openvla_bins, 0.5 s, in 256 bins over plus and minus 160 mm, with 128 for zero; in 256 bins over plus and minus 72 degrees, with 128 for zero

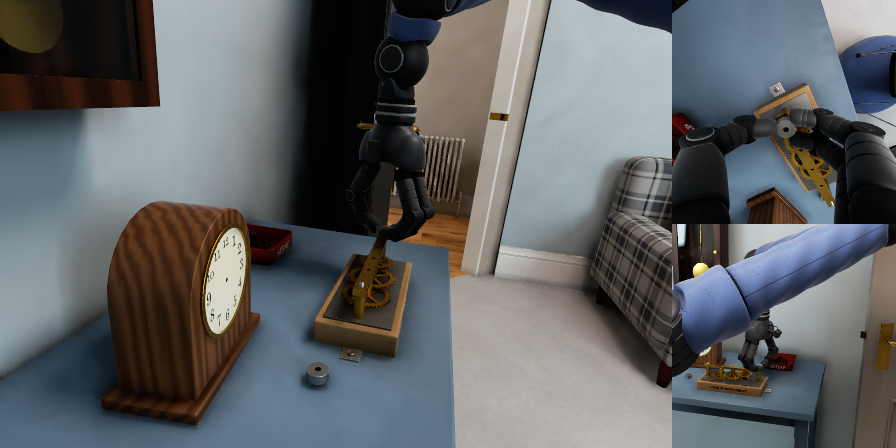R 76 16 654, -7 95 32, 70 27 -66, 12, tips 0 -19 158, 15 15 159, -15 17 160. Base. Camera 299, 7 -95 -32

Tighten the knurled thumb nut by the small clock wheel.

129 128 128 122 215 158 0 128 128 128 128 128 128 128 128 128 128 128 128
